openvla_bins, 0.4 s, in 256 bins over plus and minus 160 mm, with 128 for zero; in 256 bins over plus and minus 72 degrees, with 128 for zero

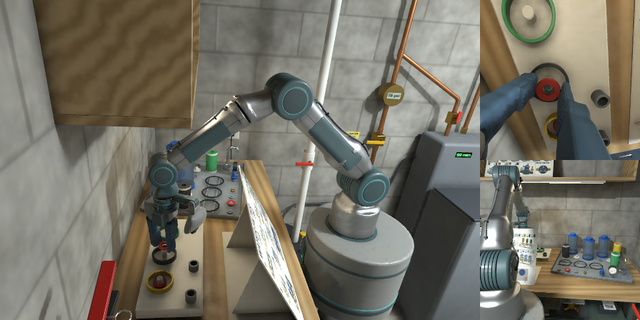R -205 250 951, -2 91 42, 92 18 -36, 35. Base. Camera 720, 7 -90 -42

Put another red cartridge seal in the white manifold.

126 141 133 128 128 127 95 128 128 128
